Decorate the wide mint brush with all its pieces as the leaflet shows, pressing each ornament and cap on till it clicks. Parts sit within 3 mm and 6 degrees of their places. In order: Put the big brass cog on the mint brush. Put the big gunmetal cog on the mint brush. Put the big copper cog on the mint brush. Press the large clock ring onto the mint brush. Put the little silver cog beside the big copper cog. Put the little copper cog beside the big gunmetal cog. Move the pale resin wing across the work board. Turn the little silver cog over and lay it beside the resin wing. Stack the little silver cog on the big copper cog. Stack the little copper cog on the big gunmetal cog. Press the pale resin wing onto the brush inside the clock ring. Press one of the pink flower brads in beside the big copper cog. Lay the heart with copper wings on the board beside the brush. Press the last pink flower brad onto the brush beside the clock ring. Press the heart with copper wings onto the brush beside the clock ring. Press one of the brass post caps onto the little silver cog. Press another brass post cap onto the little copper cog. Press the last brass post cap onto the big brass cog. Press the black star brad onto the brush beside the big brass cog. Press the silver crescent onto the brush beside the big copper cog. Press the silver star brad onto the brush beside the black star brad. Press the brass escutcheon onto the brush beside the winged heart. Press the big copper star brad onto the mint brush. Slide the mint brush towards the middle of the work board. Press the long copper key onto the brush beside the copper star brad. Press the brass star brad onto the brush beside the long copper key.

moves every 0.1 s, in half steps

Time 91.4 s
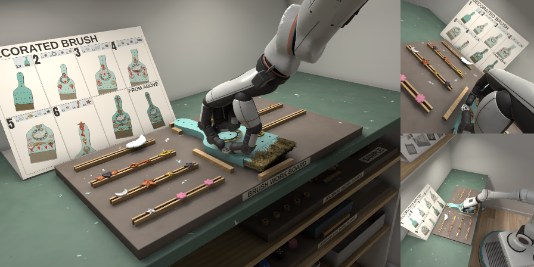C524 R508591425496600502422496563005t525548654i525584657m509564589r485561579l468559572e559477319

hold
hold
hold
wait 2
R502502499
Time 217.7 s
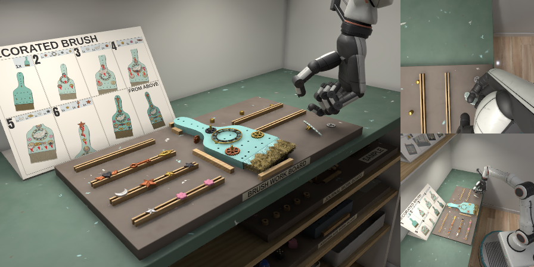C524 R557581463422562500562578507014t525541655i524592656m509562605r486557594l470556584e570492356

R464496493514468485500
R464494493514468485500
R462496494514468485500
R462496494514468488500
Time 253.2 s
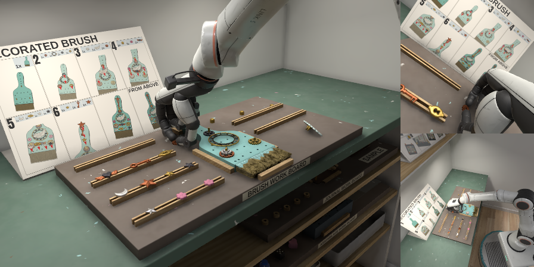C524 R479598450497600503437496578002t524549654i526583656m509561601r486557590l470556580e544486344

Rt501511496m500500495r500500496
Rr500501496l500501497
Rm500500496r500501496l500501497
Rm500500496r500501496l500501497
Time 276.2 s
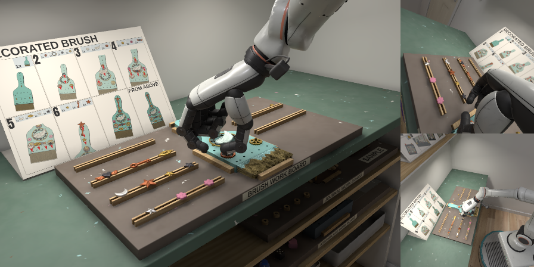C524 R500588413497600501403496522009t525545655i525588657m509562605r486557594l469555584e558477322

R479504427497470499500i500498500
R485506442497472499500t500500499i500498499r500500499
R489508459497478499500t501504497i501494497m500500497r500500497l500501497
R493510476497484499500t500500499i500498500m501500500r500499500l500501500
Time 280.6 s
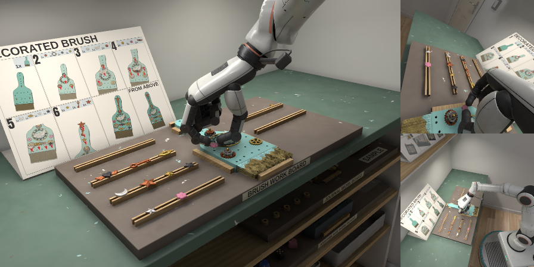C524 R501591430497600499400497499002t525550655i526582657m509564589r486560580l469559573e554485344

hold
hold
hold
hold
R500498500
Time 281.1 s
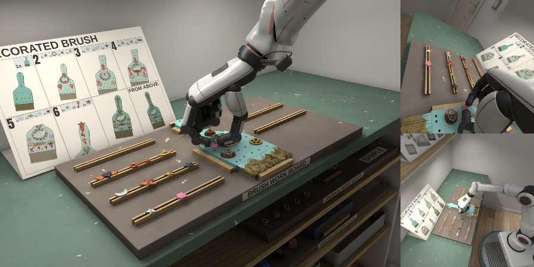C524 R501591430497600500400497499002t525550655i526582657m509564589r486560580l469559573e554485344

R501500502500502500500
R500502500
R502504499
R501506497
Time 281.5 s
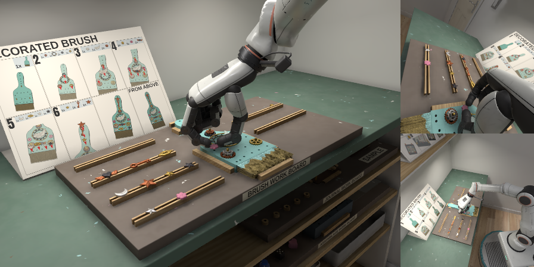C524 R501592430497600500400497500002t525550655i526582657m509564589r486560580l469559573e554485344

R502506499
R500506500
R500506500
R501504497
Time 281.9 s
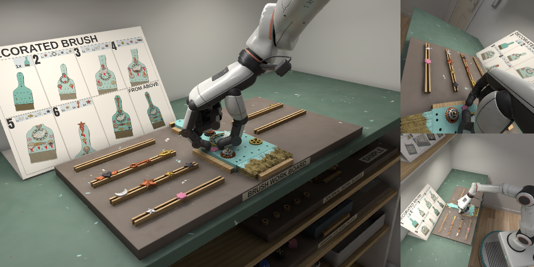C524 R501593430497600500400497500002t525550655i526582657m509564589r486560580l469559573e554485345

hold
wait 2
R499504498
R499510498
R501514497
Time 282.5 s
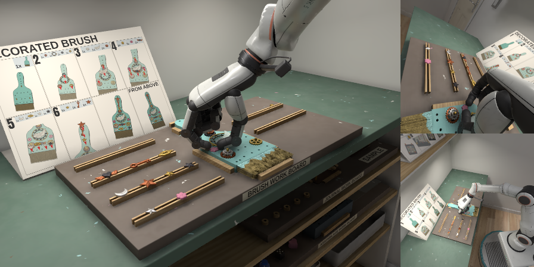C524 R501593430497600500400497500002t525550654i526582656m509564589r486560580l469559573e554485345

R501518497
R501520497
R501522497
hold
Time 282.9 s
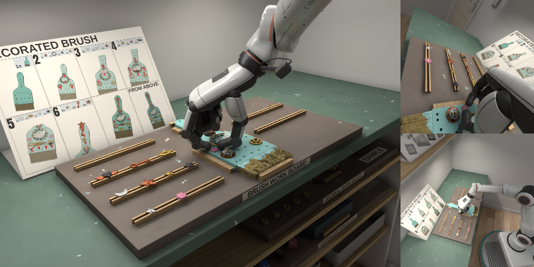C524 R501594430496600500400496500003t525549654i526582655m509564589r486560580l469559573e554485345

hold
R501508497t501510497i502491497r500501499
R501498497t500503499i500497499r500501500
R501498497t500499500i500501500r500499500
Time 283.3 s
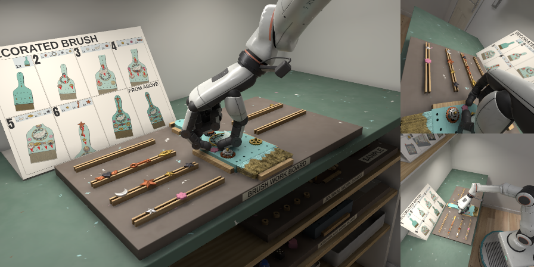C524 R501594430497600500400497500003t525549654i526582656m509564589r486561580l469559573e554485345

R501496497t500498499r500499500
R501486497i500502500
R496478498500502500500t500499500i500503500m500499504r500499503l500499502
R480478492501512502500m500499508r500496505l501496504
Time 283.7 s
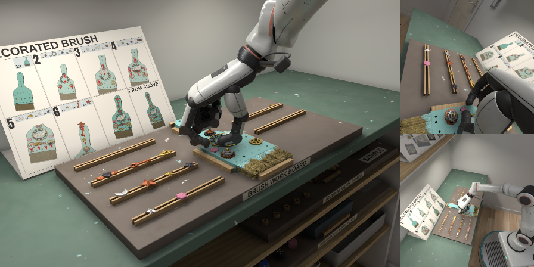C524 R500591430497600500400497501005t525548654i526584656m509564591r486559581l468558574e554485344

R460480484499524503500t500499501i500502501m500499508r500498508l501498507
R436484473499532503500m500500509l501499504
R420488467501534504500t500500501m500499508r500499505l501500503
R412492463502532503500m500498506r500500503l500500502
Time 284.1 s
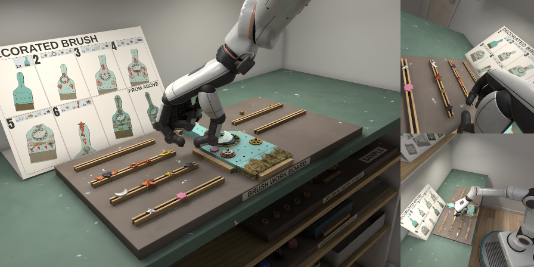C524 R486588425495600499403495524006t525547655i526586657m509562602r486556589l469556579e553481335

R412492463503532505500i499500500m500499504r500500503l500500502
R412494463502532506500r500500503l500500502
R412496463502532506500r500500503l501500502
R410498464503532505500l501500502
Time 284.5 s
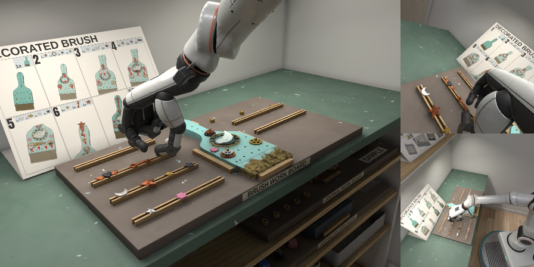C524 R466588417493600501412493547005t525547655i525586657m509562605r486556593l470556582e550479327

R415500464503530505500r500501502l501500502
R432500471502528506500l500500502
R448500477501524504500
R460502484502522503500
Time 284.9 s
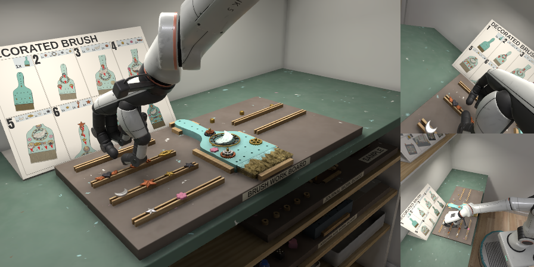C524 R453589412491600503423491564005t525547655i525586657m509562605r486557594l470556584e547479324

R469504487502518503500
R478504489502512503500
R488502493
hold
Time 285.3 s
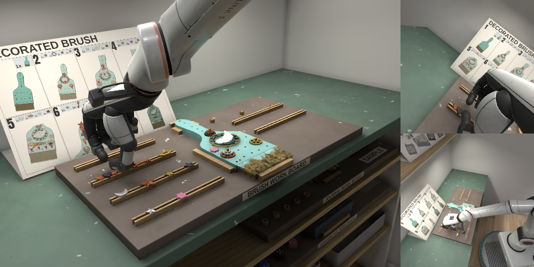C524 R448590411490599504429490569005t525547655i525586657m509562605r486557594l469556584e545479323

hold
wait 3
R503498501
hold
hold
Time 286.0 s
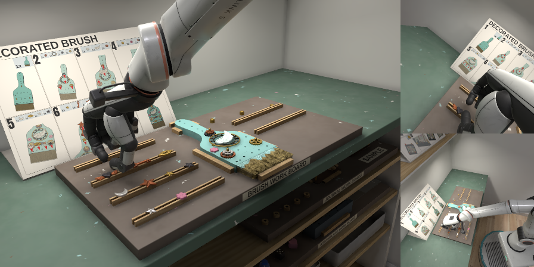C524 R449590411490599505428489569005t525547655i525586657m509562605r486557594l469556584e545479323

R499506496
R495514493
R494518492
R495516493
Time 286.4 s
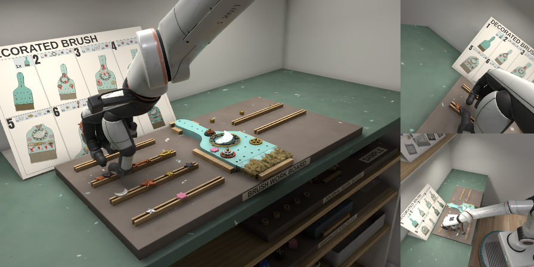C524 R448592410490599504428490569005t525547655i525586657m509562605r486557594l469556584e544480324

R498512494
R501508497
R502504499
R500502500
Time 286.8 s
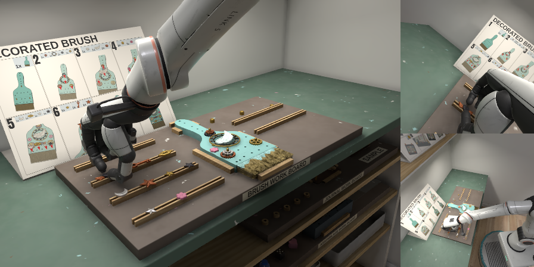C524 R447595409490599504428489569005t525547655i525586657m509562605r486557594l469556584e543480325

hold
hold
R503498501
Rt500505500i501495500
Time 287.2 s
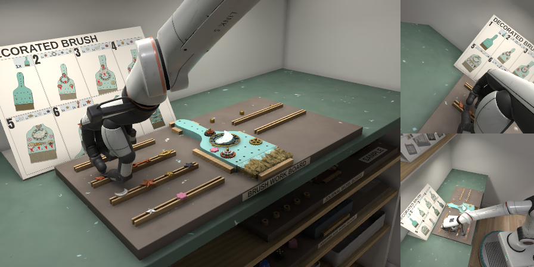C524 R447595409490599505428489569005t525547655i525586657m509562605r486557594l469556584e543480325

hold
Rt500505500i501495500
Rt500499500i501495500
Rt500503498i500496498m500500499r500500498l501500499
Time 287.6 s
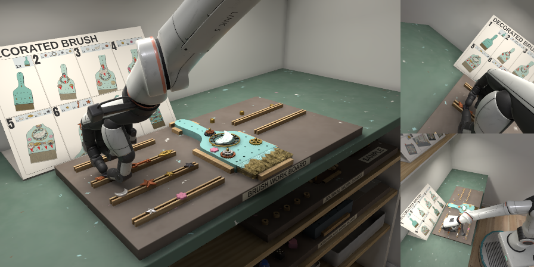C524 R447595409489599505428489569000t524550656i526581658m509562605r486557594l469556584e543480325

Rm500500497r500500496l501500498
Rt500506497i500495497m500500496l501500497
Rm500500496r499500496l500500497
Rt501507497i501494497m500500496r499501496l500501497
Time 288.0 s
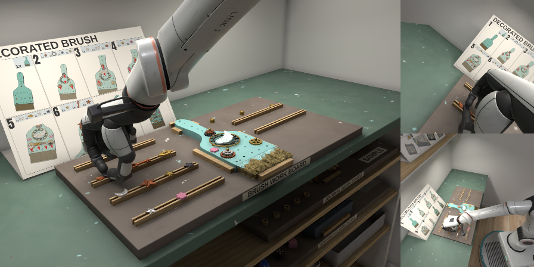C524 R447595409490599504428489569000t524550655i526581657m509562600r486557589l470556581e543480325

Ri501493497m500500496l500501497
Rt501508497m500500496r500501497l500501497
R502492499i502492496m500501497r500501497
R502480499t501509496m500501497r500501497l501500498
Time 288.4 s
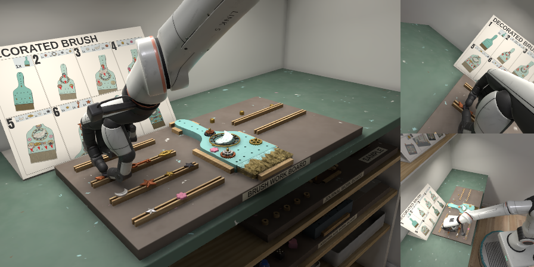C524 R447594409490599504428489569000t524550655i526582658m510562596r486558585l469557577e543480325

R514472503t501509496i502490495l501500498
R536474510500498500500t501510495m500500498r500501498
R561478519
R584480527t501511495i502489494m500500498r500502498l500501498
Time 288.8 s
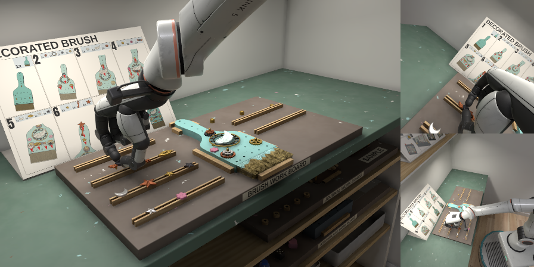C524 R457589412489599505428489568001t524550655i526582658m510563593r486559583l470558576e548478322

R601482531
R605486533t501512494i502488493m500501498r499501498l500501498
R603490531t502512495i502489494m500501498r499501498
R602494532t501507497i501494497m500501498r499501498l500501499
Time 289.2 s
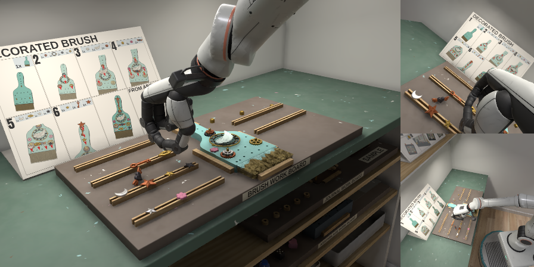C524 R479586419488599505428488568000t525558652i527574653m510564591r485561581l469559574e555477317

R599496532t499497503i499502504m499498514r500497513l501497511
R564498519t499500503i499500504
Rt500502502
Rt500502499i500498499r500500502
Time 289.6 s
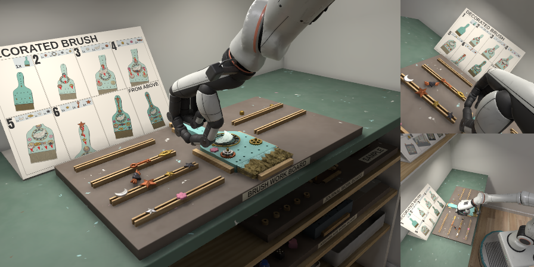C524 R489585423489599505428489568000t524557655i526576658m509561604r486557594l470556584e558476316

R500498500500500500500t501506497i501493496m500501499r500500498l501500498
R501496497498510501500t501502498i501497497
R499496496497524499500t500490502i499509499m500501500r500500499l500500499
R494494495499530498500t500481500i498520500m500500502r500500501l500500502
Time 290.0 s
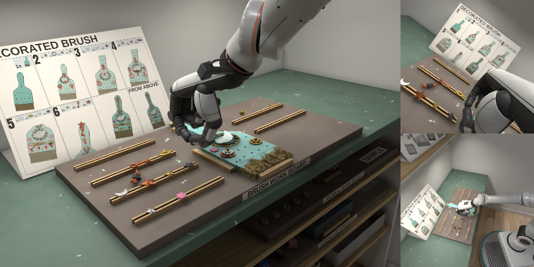C524 R489585422489599504436490576000t524553655i526579655m509562604r486557592l470556583e558476315

R489492495499526498500t499479501i497521501r500500502
R491494494499522498500
R491496494499520498500t500494500
R490496492499520498500
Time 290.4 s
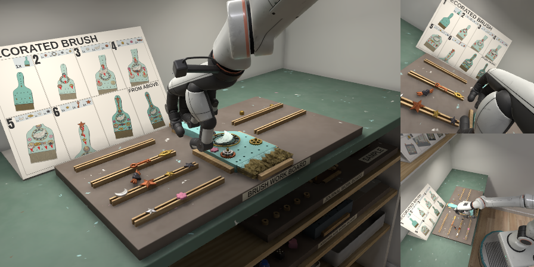C524 R487584421490599505450491586022t524536655i524597657m509562605r486557594l470556585e558476312

R488496493497520499500
R488498493498522501500
R488498493499522498500
R489498491499524498500
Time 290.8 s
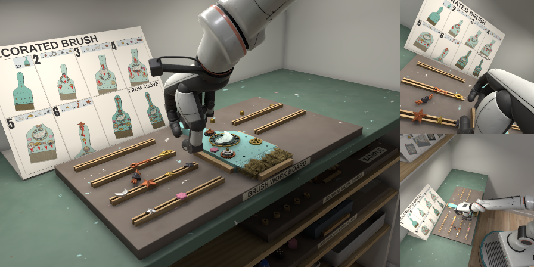C524 R485583420491600504464493593023t524536655i524597657m509562605r486557594l470556585e558476311

R487496492497526499500
R485498488497528499500
R482498488496532498500
R480498489497538499500
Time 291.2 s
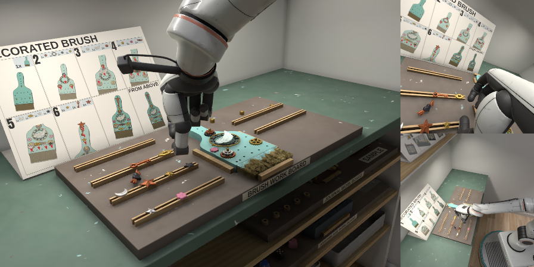C524 R481583417492600504486495599023t524536655i524597657m509562605r486557594l470556585e557476312

R479498490497538499500
R479500487496538498500
R479500487496538498500
R478502486496538498500
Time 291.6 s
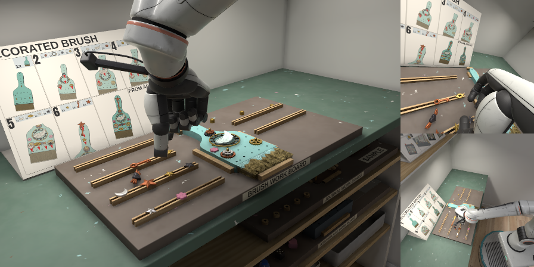C524 R477583415493600504516497599023t524536655i524597657m509562605r486557594l470556585e551477316

R479504487496536498500
R479504487494538499500
R479504487494538499500
R481502486493538497500
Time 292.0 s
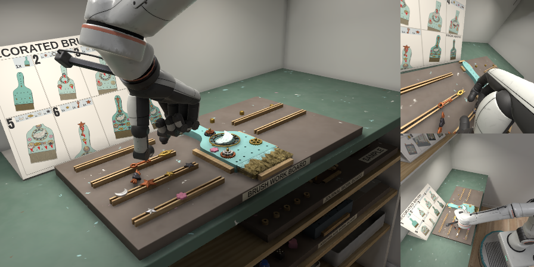C524 R472584412495600503543500590023t524536655i524597657m509562605r486557594l470556585e543479320

R481504486493538497500
R481506486494538499500
R481506486494538499500
R482506488494536499500
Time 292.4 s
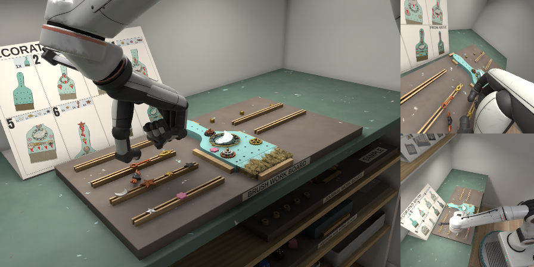C524 R468585409496600501567502574023t524536655i524597657m509562605r486557594l470556585e533483326

R486508490494536499500
R491510494494532499500
R495508496494526499500
R498506497496516501500
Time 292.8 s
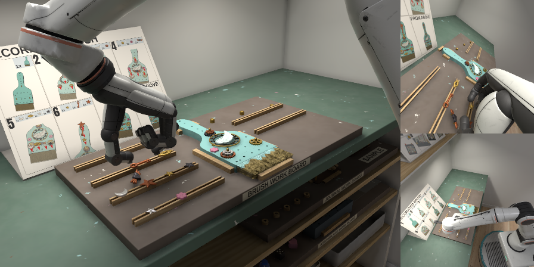C524 R466586408497600499582503557023t524536655i524597657m509562605r486557594l470556585e525488331

hold
hold
R503498501500500500500
hold
R502502506500502500500
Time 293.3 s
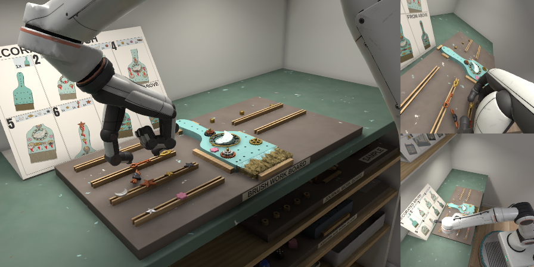C524 R466587408497600499583504556023t524536655i524597657m509562605r486557594l470556585e524488331

R504512524498506501500
R503520537498506504500
R496524534
R493526522
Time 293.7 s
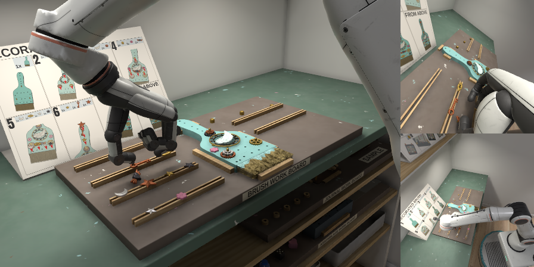C524 R466591414495600497584506553023t524535655i524597657m509562605r486557594l470556585e522491336

R496526508
R498522501
R502514499
R502510499
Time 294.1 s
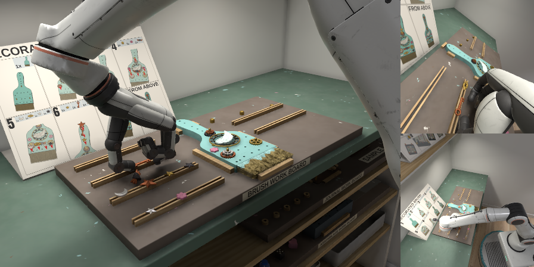C524 R465596416495600497584506553023t524535655i524597657m509562605r486557594l470556585e520493337

R504504499
R507500500
R510498500
R510498500
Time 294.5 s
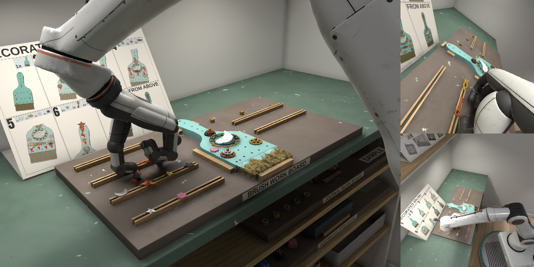C524 R466597416495600498584506553023t524535655i524597657m509562605r486557594l470556585e520493337

R510498500
R510498500
R512498499
R512498499
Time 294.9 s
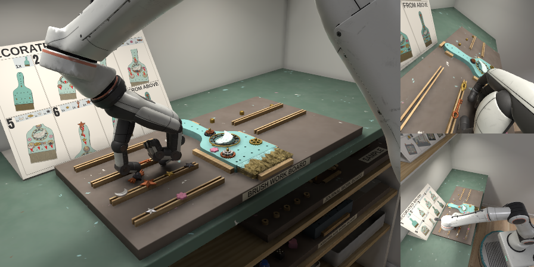C524 R467597416495600498584506553023t524535655i524597657m509562605r486557594l470556585e522492337

R510498500
R507496500
R502492499
R497486499
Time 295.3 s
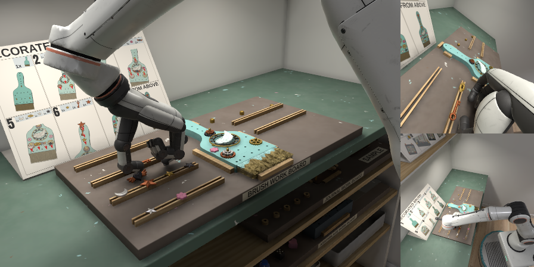C524 R469596416495600498584506553023t524535655i524597657m509562605r486557594l470556585e522491337

R497480499
R502478499504498502500t500498500i500503500
R504482495510490508500t499497500
R502488489516480513500
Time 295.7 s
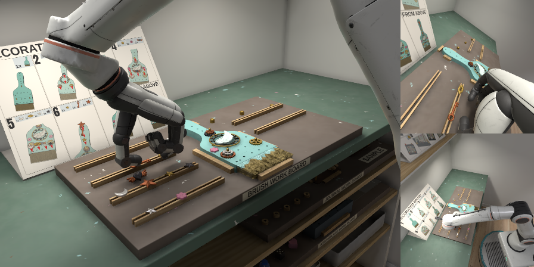C524 R468592416493600501583506556026t524534655i524599657m509562605r486557594l470556585e525489334

R498490482520478515500
R496490476520478515500
R495492475520478515500
R494496473518478516500
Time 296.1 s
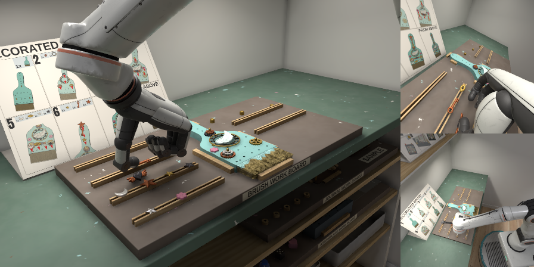C524 R467591413480597513571505570027t523533655i524600657m509562605r486557594l470556585e535482324

R494498473518478516500
R496500473518478516500
R497502478520480515500
R499504484517482515500
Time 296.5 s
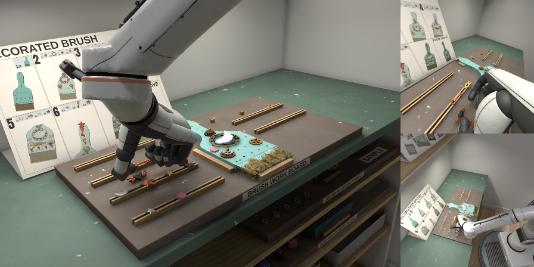C524 R464591408466591523558501581027t523533655i524600657m509562605r486557594l470556585e544478317

R500506490512486511500
R503506493507490507500
hold
hold
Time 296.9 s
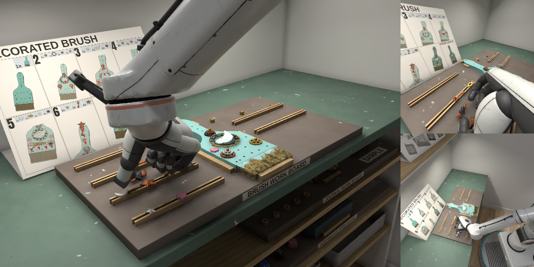C524 R464592406459588525551499586027t523533655i524600657m509562605r486557594l470556585e547477315

hold
R497502502501510502500
R495504503505518504500
R493510505506520505500
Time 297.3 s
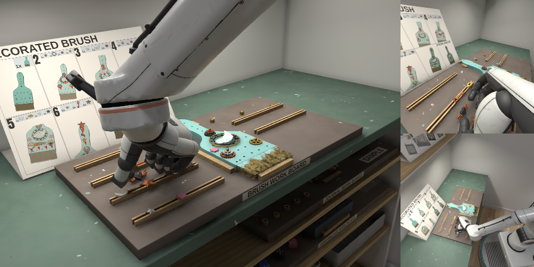C524 R463592407460587529557499582027t523533655i524600657m509562605r486557594l470556585e545478316

R495514506505520507500
R495514506505522507500
R493514505505520504500
R497512502504512502500
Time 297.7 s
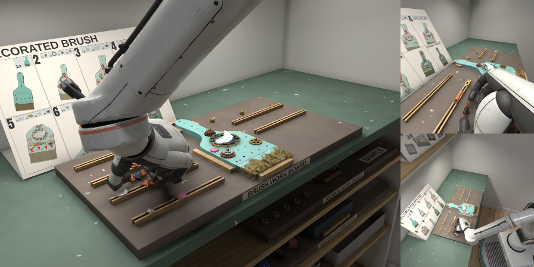C524 R462595409462584539569499572027t523533655i524600657m509562605r486557594l470556585e538480319

R500508500
R502504499
R502504499
hold
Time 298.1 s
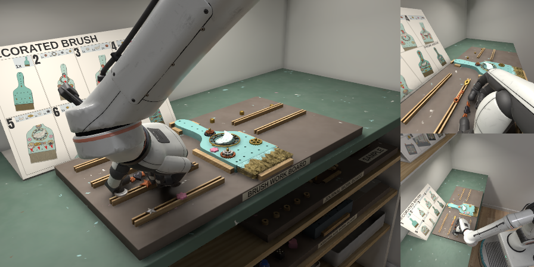C524 R462596409462584540571498571027t523533655i524600657m509562605r486557594l470556585e536481320

R501504502
Rt501508500i500494500
hold
Ri501494500
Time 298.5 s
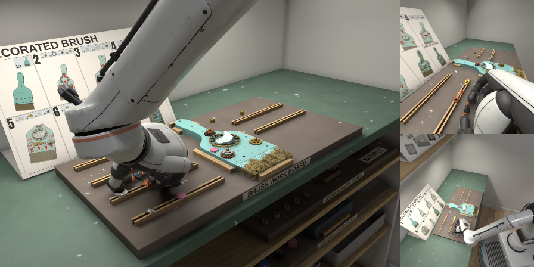C524 R462596409463584540571498571021t524537655i524597657m509562605r486557594l470556585e536481320

Rt500500499i501498499
Rt500503498i501495497m500500498r500500498l500500498
Rt500506497i501492496m500499495r500500496l501500496
Rt501508497i501492497r500500496l501501496
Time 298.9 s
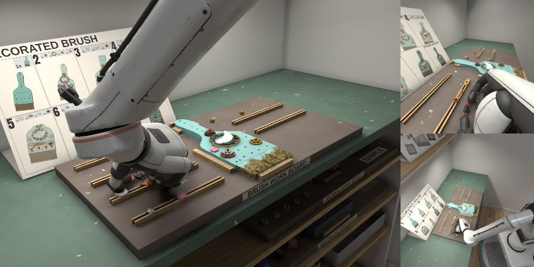C524 R462596409463584540571498571022t524536655i524596657m509561603r486557592l470556583e536481320

Rm500500495r500500496l501501496
Rm500500495r500500496l501501496
Rr500501496
Rm500500496r500501496l500501497
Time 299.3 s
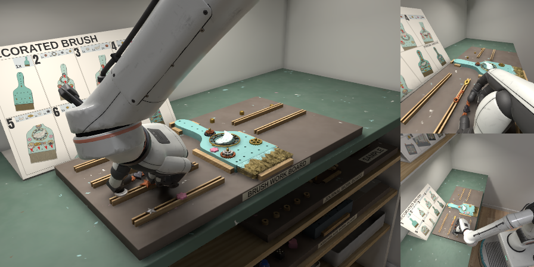C524 R462597409463584540571498571022t524536655i524596657m509561596r486557587l470557578e536481320

Rm500500496r500501496l500501497
hold
R502500499m500501496r500501496l500501497
R502498499
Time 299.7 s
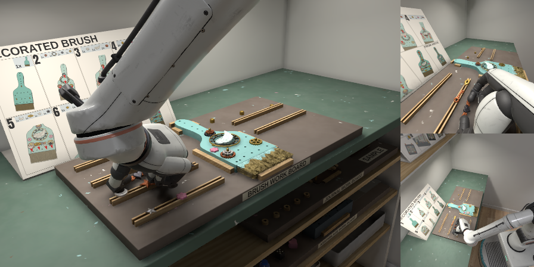C524 R462597409462584540571498571022t524536655i524596657m509561592r486558583l469558575e536481320

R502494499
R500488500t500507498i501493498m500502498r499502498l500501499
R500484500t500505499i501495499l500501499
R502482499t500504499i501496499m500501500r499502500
